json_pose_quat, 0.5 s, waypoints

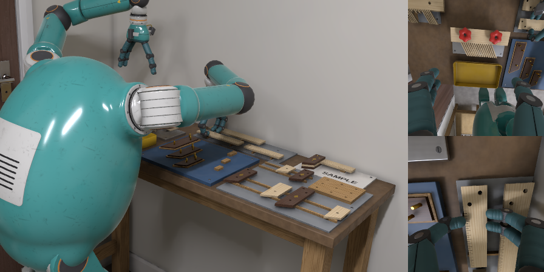R 590 -28 7, 1 0 -100, 100 -2 1, 31, tips 0 -25 130, 12 23 131, -12 23 131. L 439 198 237, 0 0 -100, 0 -100 0, 126, tips 0 75 145, 12 -74 147, -12 -74 147. Base. Camera -854 -1062 640, 76 56 -34, 61 -79 5
{"right": {"position": [0.590, -0.028, 0.007], "rotation": [0.004, 0.714, 0.701, 0.004], "gripper": 0.031, "thumb": [0.000, -0.025, 0.130], "index": [0.012, 0.023, 0.131], "middle": [-0.012, 0.023, 0.131]}, "left": {"position": [0.439, 0.198, 0.237], "rotation": [0.002, -1.000, 0.000, 0.000], "gripper": 0.126, "thumb": [0.000, 0.075, 0.145], "index": [0.012, -0.074, 0.147], "middle": [-0.012, -0.074, 0.147]}, "base": [0.000, 0.000, 0.000]}

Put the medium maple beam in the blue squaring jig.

{"right": {"position": [0.551, -0.047, 0.045], "gripper": 0.017, "thumb": [0.000, -0.016, 0.126], "index": [0.012, 0.016, 0.128], "middle": [-0.012, 0.016, 0.128]}}
